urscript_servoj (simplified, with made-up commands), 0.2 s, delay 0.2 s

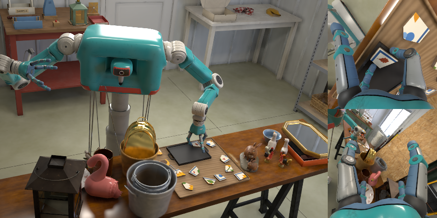R joints 8 49 26 116 131 -78 48, 352 -310 439, 20 98 -7, 98 -20 -5, 126, tips 0 -73 123, 72 0 123, 0 72 123, -72 0 123. L joints -19 51 -8 126 -139 93 132, 222 429 31, -1 7 -100, -29 95 7, 48, tips 0 31 124, 92 0 113, 0 -30 123, -92 0 113. Torso joints 500. Base. Camera 1856 43 1215, -85 10 -51, 5 99 11
right: servoj([0.1417, 0.8613, 0.4557, 2.0210, 2.2949, -1.3697, 0.8371])
right: rq_move(0)
right: set_thumb([0.000, -0.073, 0.123])
right: set_index([0.072, 0.000, 0.123])
right: set_middle([0.000, 0.072, 0.123])
right: set_ring([-0.072, 0.000, 0.123])
left: servoj([-0.3295, 0.8880, -0.1312, 2.1909, -2.4302, 1.6176, 2.3123])
left: rq_move(159)
left: set_thumb([0.000, 0.031, 0.124])
left: set_index([0.092, 0.000, 0.113])
left: set_middle([0.000, -0.030, 0.123])
left: set_ring([-0.092, 0.000, 0.113])
set_torso([0.500])
set_base([0.000, 0.000, 0.0000])

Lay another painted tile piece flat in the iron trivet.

left: servoj([-0.3348, 0.8951, -0.1194, 2.1947, -2.4200, 1.6190, 2.3087])
left: set_index([0.096, 0.000, 0.108])
left: set_ring([-0.096, 0.000, 0.108])
set_base([0.000, 0.000, 0.0006])
